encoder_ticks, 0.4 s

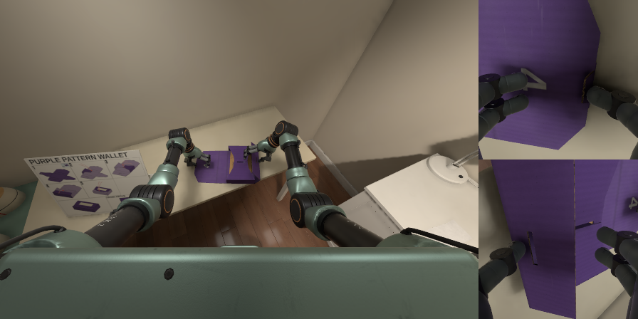R joints 29 -6 65 25 -91 -85, 573 -73 86, 2 50 -87, 3 87 50, 71, tips 0 -42 146, 12 46 147, -12 46 147. L joints 33 2 49 13 -83 -95, 581 211 12, 0 -19 -98, 3 98 -19, 54, tips 0 36 134, 12 -36 135, -12 -36 135. Torso joints 797. Base. Head 0 57. Camera 125 0 765, 54 0 -84, 0 -100 0
2375,1983,2784,2330,1015,1086,71,0,-42,146,12,46,147,-12,46,147,2426,2069,2607,2190,1105,972,54,0,36,134,12,-36,135,-12,-36,135,797,0,0,2048,2047,2695

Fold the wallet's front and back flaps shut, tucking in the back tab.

2380,1953,2784,2304,1016,1100,74,0,-46,146,12,45,147,-12,45,147,2426,2068,2604,2192,1107,973,55,0,37,135,12,-35,134,-12,-35,134,797,0,0,2048,2047,2695
